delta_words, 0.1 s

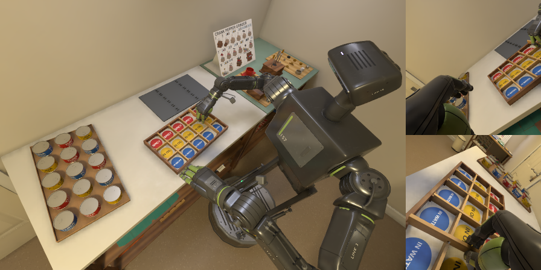R 96 807 706, -7 100 -5, -72 -8 -69, 2, tips 15 37 124, 24 53 126, 6 54 125, -10 40 60, -20 38 56. L 65 606 251, -19 96 22, 65 29 -70, 96, tips 15 12 123, 21 -106 124, 4 -106 125, -13 -107 122, -28 -104 102. Base. Camera 851, 9 80 60, 99 -12 0

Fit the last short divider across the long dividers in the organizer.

R down 3 close 2t502512496i499496499m500496498r500500499l501500500 L right 0 B500500500
